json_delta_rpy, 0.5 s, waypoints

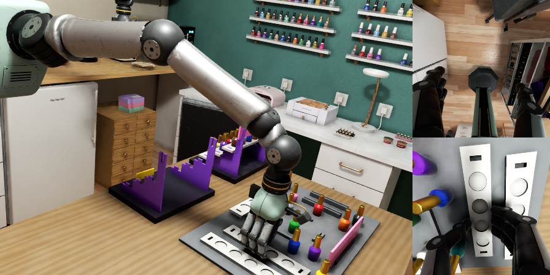R 236 -868 889, 1 0 -100, -100 5 -1, 35, tips 0 -27 145, 23 26 147, 0 26 146, -23 26 147. L 585 79 1158, 0 0 -100, 0 -100 0, 126, tips 0 76 145, 23 -74 147, 0 -74 147, -23 -74 147. Base. Camera -456 -1147 1397, 77 54 -34, 61 -78 14

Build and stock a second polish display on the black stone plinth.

{"right": {"position": {"x": 0.8, "y": 0.3, "z": 0.9}, "rotation": {"roll": 0.1, "pitch": -0.2, "yaw": 0.0}, "grip": 0.19, "thumb": {"thumb_x": 0.0, "thumb_y": 6.1, "thumb_z": -1.3}, "index": {"index_x": 0.0, "index_y": -4.1, "index_z": -0.4}, "middle": {"middle_x": 0.0, "middle_y": -4.0, "middle_z": -0.2}, "ring": {"ring_x": 0.0, "ring_y": -4.0, "ring_z": -0.2}}, "left": {"position": {"x": 0.1, "y": -0.1, "z": 0.1}}, "base": {"forward": -0.2, "left": 0.2, "turn_left": 0.0}}
